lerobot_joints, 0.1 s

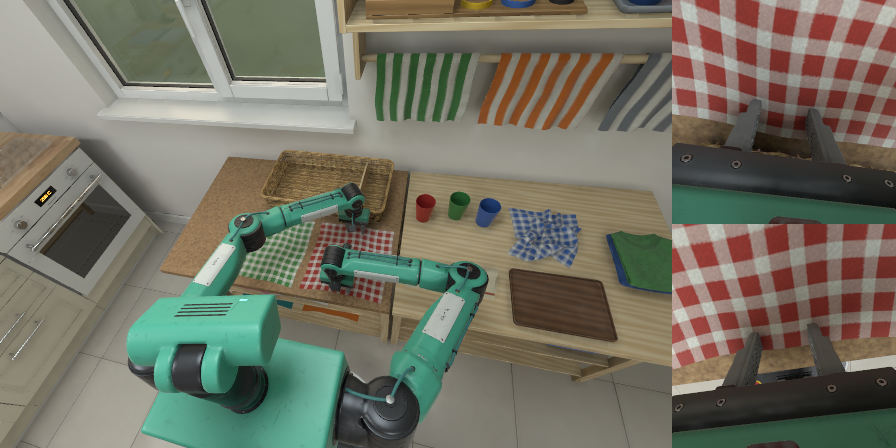R joints 74 27 -92 116 72 -88 90, 447 -42 13, 0 0 -100, 0 -100 0, 48. L joints 81 1 -93 53 84 -82 -127, 703 -48 13, 0 0 -100, 1 100 0, 47. Torso joints 544. Base. Camera 19 -242 1038, 55 22 -80, 23 -97 -11
{"right_j1.pos": 73.6, "right_j2.pos": 26.6, "right_j3.pos": -91.7, "right_j4.pos": 115.9, "right_j5.pos": 72.4, "right_j6.pos": -88.2, "right_j7.pos": 90.0, "right_grip.pos": 44, "left_j1.pos": 80.5, "left_j2.pos": 0.7, "left_j3.pos": -92.8, "left_j4.pos": 53.4, "left_j5.pos": 83.7, "left_j6.pos": -81.8, "left_j7.pos": -127.0, "left_grip.pos": 43, "t1.pos": 543.5, "forward.pos": 0.0, "left.pos": 0.0, "turn_left.pos": 0.0}

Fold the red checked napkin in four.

{"right_j1.pos": 73.4, "right_j2.pos": 26.8, "right_j3.pos": -91.7, "right_j4.pos": 115.8, "right_j5.pos": 72.4, "right_j6.pos": -87.9, "right_j7.pos": 89.8, "right_grip.pos": 44, "left_j1.pos": 80.2, "left_j2.pos": 0.4, "left_j3.pos": -92.7, "left_j4.pos": 52.5, "left_j5.pos": 83.9, "left_j6.pos": -81.7, "left_j7.pos": -127.6, "left_grip.pos": 41, "t1.pos": 542.7, "forward.pos": 0.0, "left.pos": 0.0, "turn_left.pos": 0.0}
